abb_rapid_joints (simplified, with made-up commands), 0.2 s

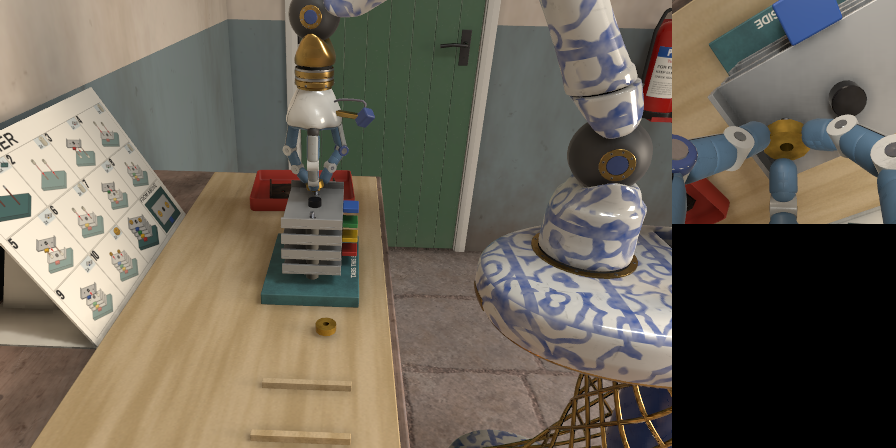R joints 11 19 5 101 -2 60 -37, 501 -49 164, 0 0 -100, 85 53 0, 20, tips 0 -18 146, 18 10 146, -13 7 145. Torso joints 527. Base. Camera 440 758 487, 3 -89 -45, -100 -4 2
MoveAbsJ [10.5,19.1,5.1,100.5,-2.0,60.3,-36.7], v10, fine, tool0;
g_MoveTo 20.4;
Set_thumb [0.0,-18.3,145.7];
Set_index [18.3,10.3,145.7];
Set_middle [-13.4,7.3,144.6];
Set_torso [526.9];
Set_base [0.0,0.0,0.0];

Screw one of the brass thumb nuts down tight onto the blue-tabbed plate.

MoveAbsJ [6.7,18.8,-0.1,101.3,-0.1,59.8,-9.6], v150, fine, tool0;
g_MoveTo 5.8;
Set_thumb [0.0,-11.4,142.8];
Set_index [6.8,3.4,140.4];
Set_middle [-5.4,1.4,139.7];
Set_base [0.1,0.0,0.0];
